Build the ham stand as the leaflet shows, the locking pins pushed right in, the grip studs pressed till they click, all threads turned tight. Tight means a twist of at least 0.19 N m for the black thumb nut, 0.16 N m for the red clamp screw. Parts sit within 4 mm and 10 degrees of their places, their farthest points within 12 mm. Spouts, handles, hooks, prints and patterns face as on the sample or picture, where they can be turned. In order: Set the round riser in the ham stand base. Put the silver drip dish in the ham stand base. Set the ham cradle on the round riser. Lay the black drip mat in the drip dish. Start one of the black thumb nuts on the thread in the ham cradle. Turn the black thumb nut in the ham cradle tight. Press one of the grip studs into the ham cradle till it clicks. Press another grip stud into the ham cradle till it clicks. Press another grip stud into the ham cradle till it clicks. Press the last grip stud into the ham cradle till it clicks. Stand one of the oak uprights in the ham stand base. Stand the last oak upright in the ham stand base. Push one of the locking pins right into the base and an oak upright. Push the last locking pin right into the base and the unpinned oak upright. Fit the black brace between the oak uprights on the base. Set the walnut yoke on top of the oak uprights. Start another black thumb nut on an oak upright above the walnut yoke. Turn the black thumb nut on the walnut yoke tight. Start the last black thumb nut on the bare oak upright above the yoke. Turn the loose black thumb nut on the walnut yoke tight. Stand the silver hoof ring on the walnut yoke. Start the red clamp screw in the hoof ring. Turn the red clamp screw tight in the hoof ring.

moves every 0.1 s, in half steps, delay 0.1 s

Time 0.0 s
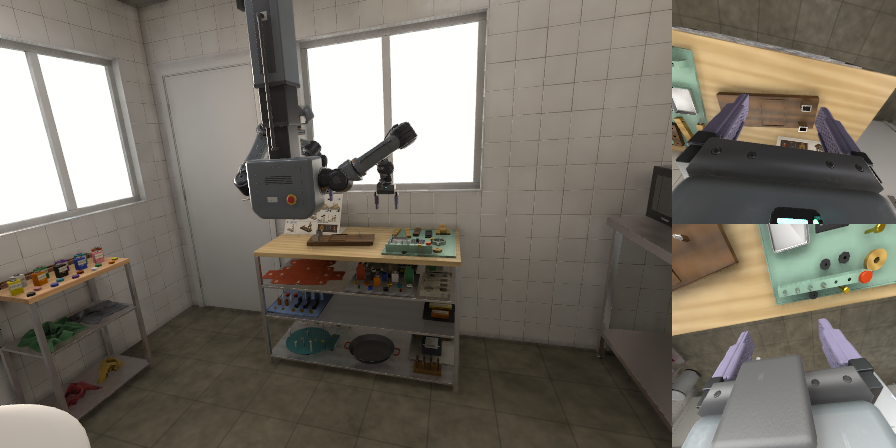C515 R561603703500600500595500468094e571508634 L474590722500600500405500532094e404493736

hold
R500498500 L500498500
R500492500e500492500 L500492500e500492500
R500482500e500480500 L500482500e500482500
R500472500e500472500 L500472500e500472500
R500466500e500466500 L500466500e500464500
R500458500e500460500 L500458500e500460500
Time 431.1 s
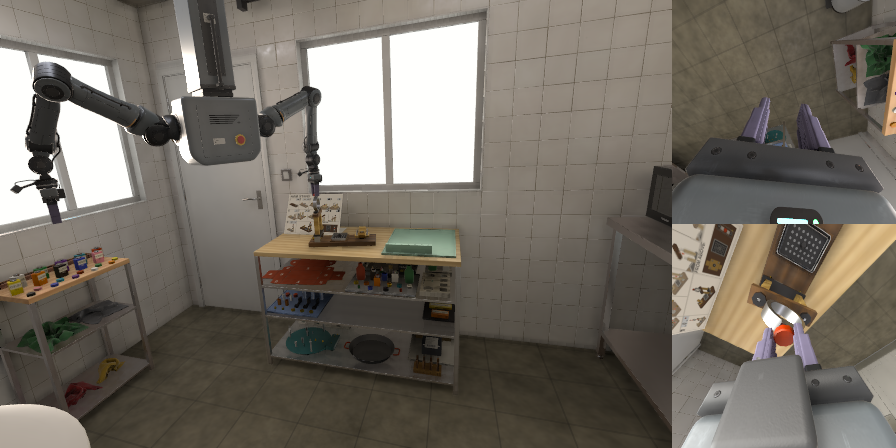C515 R462590766500600500547500412028e468450738 L224566571500600500434500575040e274446544

R500500500500528500493
R500500500500558500504e514506487
R500500500500586500500
R500500500500604500500
R500500500501610498500
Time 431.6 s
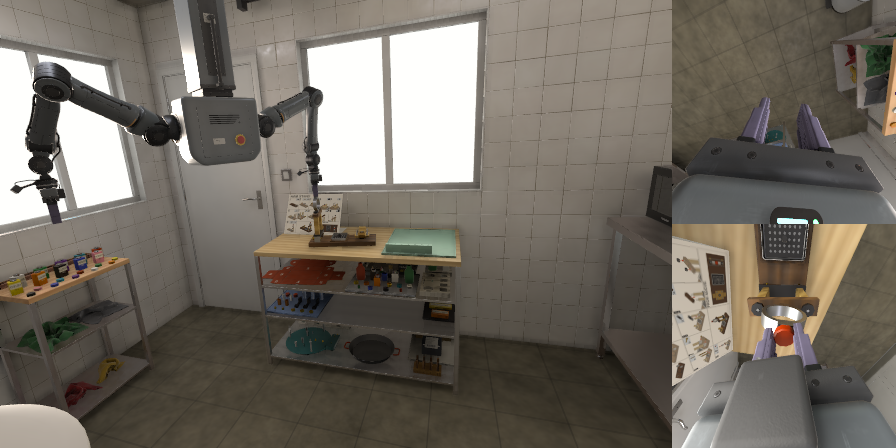C515 R462590766500600500498500400028e470451736 L224566571500600500434500575040e274446544

R501500498501612498500
R502500499500614500500
R502500501500614500500e517512484
R500500500498614499500
R500500500499614498500
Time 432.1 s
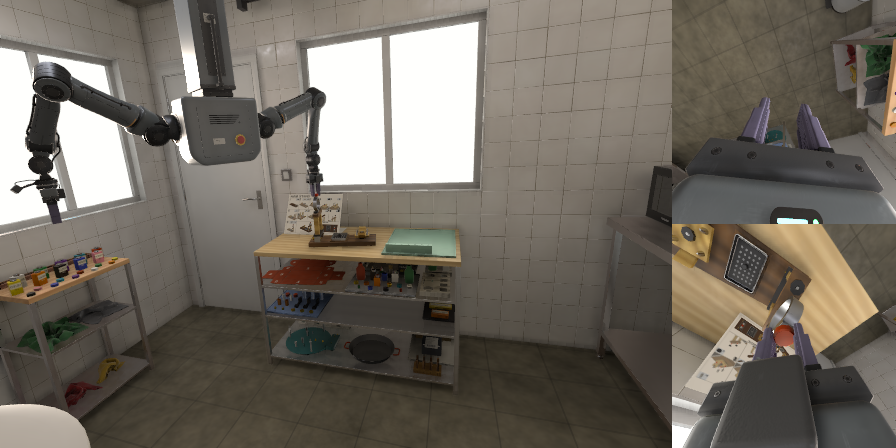C515 R462590766500600500412500453028e474453732 L224566571500600500434500575040e274446544

R501500498501614498500
R501500498500612500500
R502500499500612500500e515514483
R500500500498614499500
R500500500498614499500
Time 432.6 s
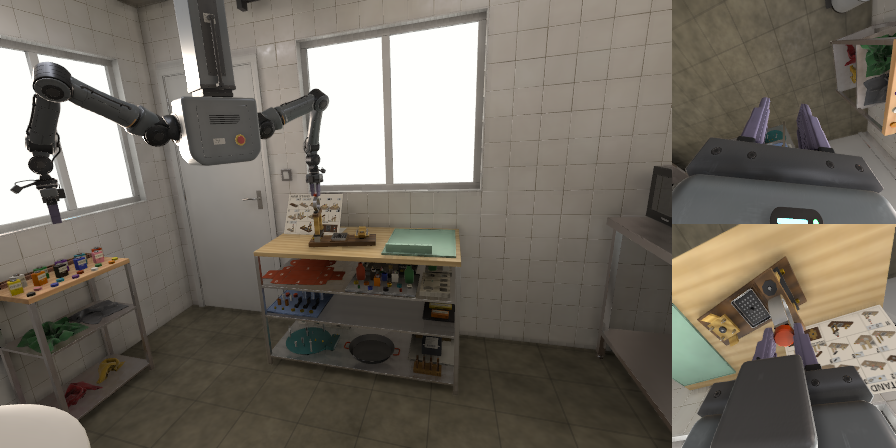C515 R462590766500600500416500555028e478456729 L224566571500600500434500575040e274447544

R500500500498614499500
R501500498500614500500
R501500498500612500500
R500500500498612499500e514516485
R500500500498614499500
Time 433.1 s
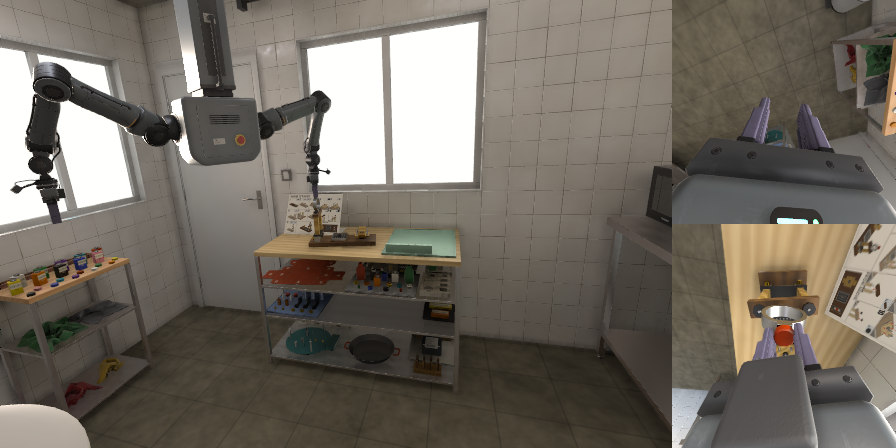C515 R462590766500600501508499600028e480459726 L224566571500600500434500575040e275447544

R500500500498614499500
R501500498500614500500
R501500498500614500500
R500500500500614500500e509514488
R500500500498612501500
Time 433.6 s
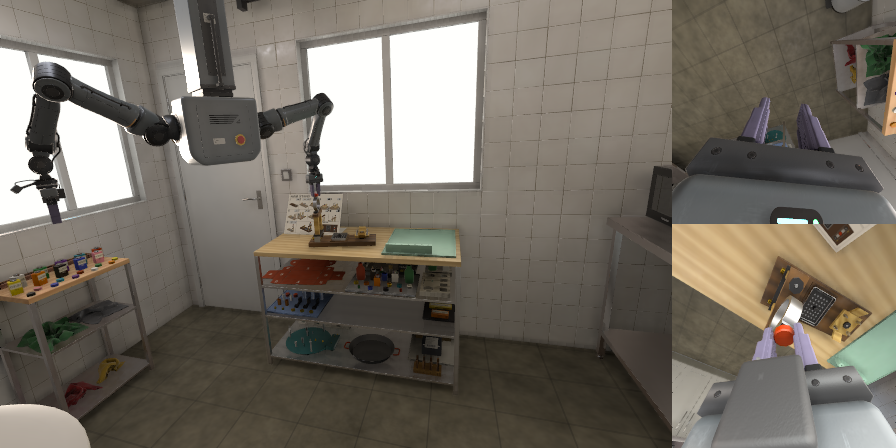C515 R462590766500600501592499540028e483463722 L224566571500600500434500575040e274446544

R500500500499610502500
R500500500500594500500
R500500500500572500500e506514491
R500500500500542500500
hold
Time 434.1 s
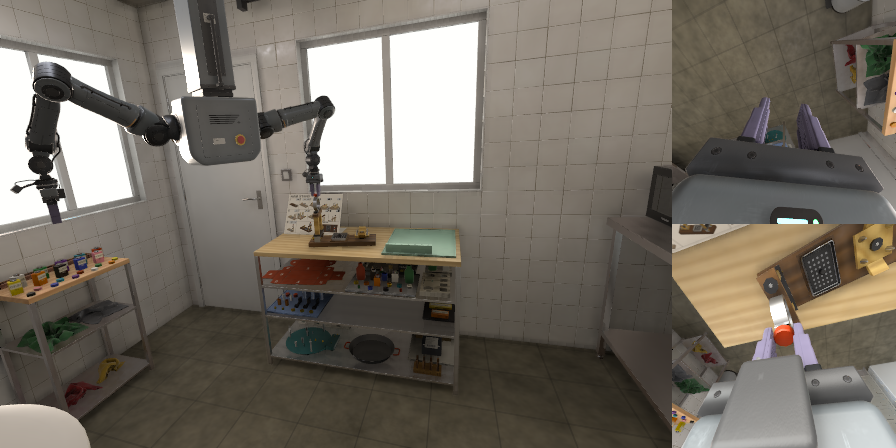C515 R462590766500600500591500458028e485466720 L224565571500600500434500575040e274446544

hold
hold
R500500500500500500510
R500500500500500500506
hold
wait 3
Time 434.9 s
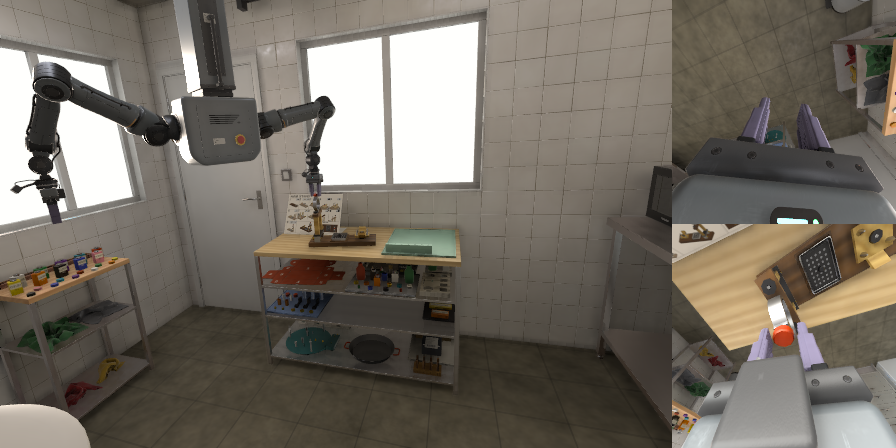C515 R462590766500600500590500455034e486467719 L224566571500600500434500575040e274446544

R498500499500484500500
R498500499500456500500
R500500500500428500500
R502500501500406500500
R500500500500392500500e494490509
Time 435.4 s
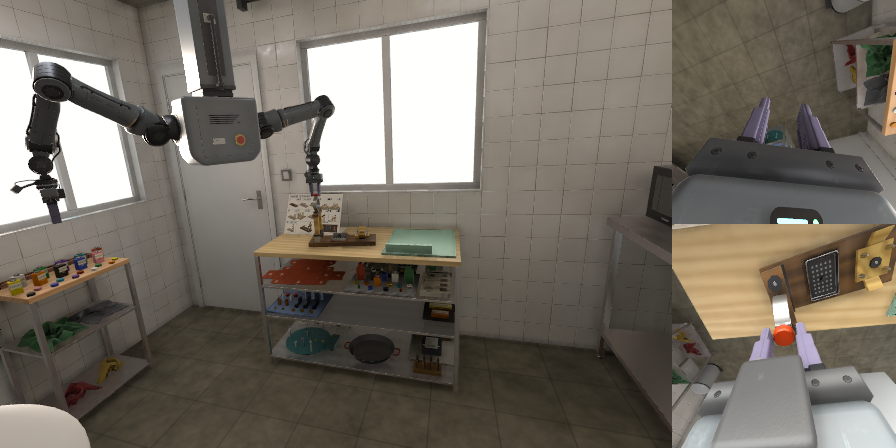C515 R462590766500600500599500485034e485465720 L224566571500600500434500575040e274446544

R500500500500388500500
R500500500500386500500
R500500500500386500500
R500500500500388500500
R500500500500388500500e494490509
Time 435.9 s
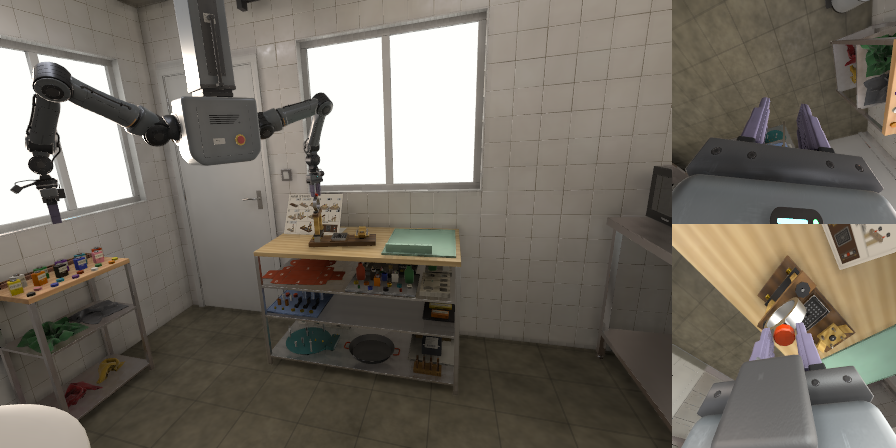C515 R462590766500600500562500578034e482462724 L224566571500600500434500575040e274446544

R500500500500386500500
R500500500500386500500
R500500500500386500500
R500498500500386500500
R502500501500388500500e492490508
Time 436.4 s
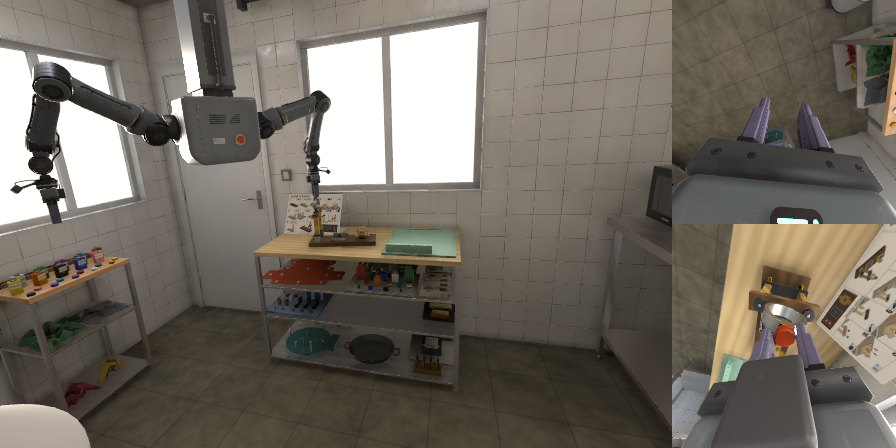C515 R462590766500600500461500592034e480458727 L224566571500600500434500575040e274446544

R502500501500388500500
R500500500500388500500
R500498500500386500500
R500500500500386500500
R500500500500388500500
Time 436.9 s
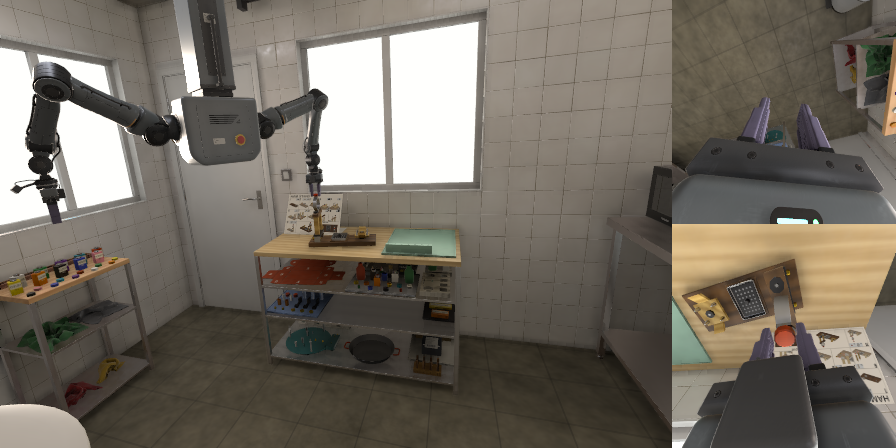C515 R462590766500600500401500510034e476455730 L224565571500600500434500575040e274446544

R500500500499388502500e492494508
R500500500499386502500
R500500500500386500500
R500500500500388500500
R500500500500388500500
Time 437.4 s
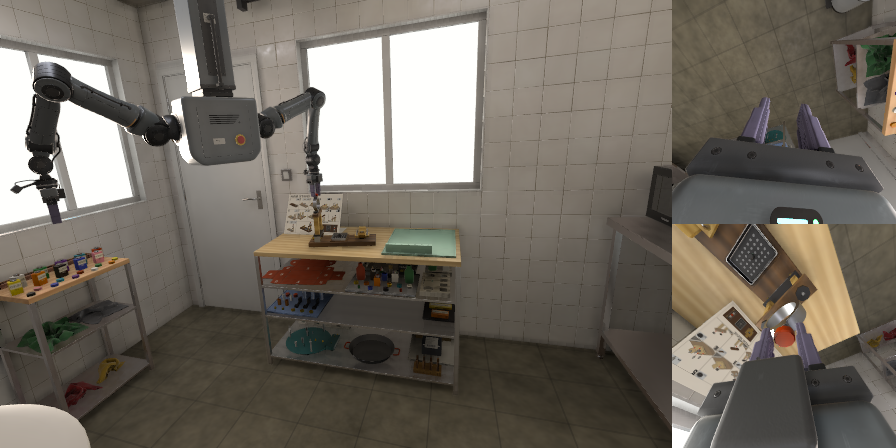C515 R462590766500600500444500417034e473452734 L224566571500600500434500575040e274446544

R500500500500386500500
R498500499500396500500
R500500500500416500500e492496506
R500500500500444500488
R500500500499474502500
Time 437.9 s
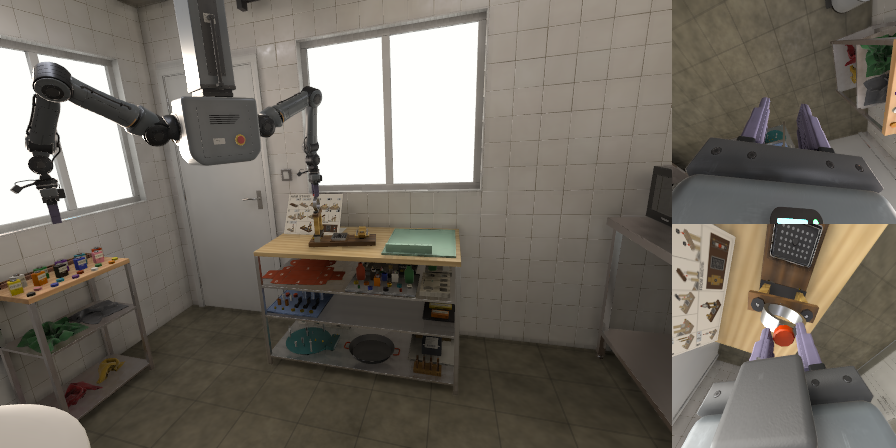C515 R462590766500600500536500407034e469450738 L224566571500600500434500575040e274447544

hold
R500500500500500500500
R500500500
hold
R500500500500516500493
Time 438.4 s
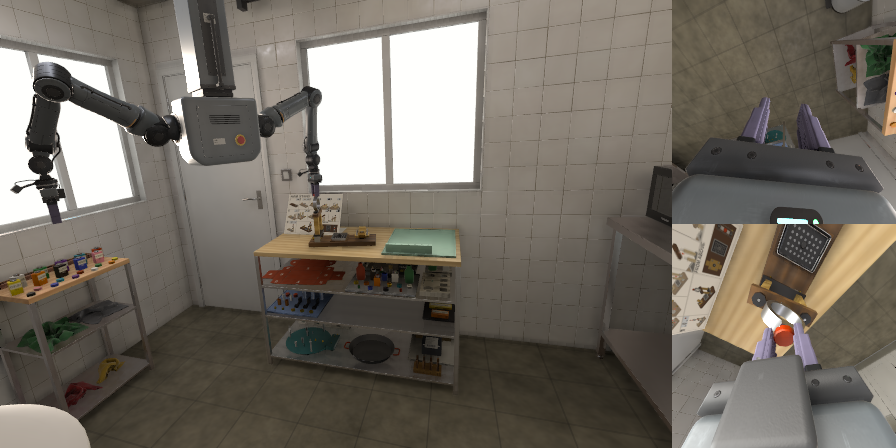C515 R462590766500600500547500412029e468450738 L224565571500600500434500575040e275447544

R500500500500544500504
R500500500500572500500
R500500500500594500500
R500500500501608498500
R500500500501614498500
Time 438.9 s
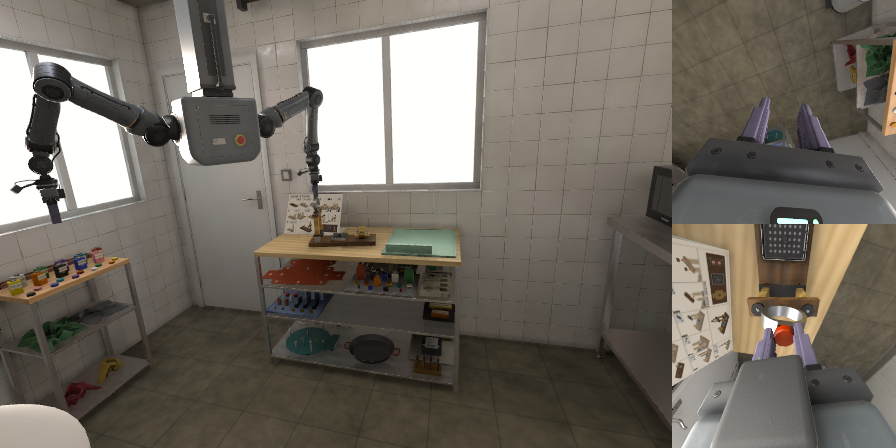C515 R462590766500600500499500400029e470451736 L224566571500600500434500575040e275447544

R502500501500614500500
R502500499500612500500e519512482
R501500498500612500500
R500500500501614498500
R500500500498614499500
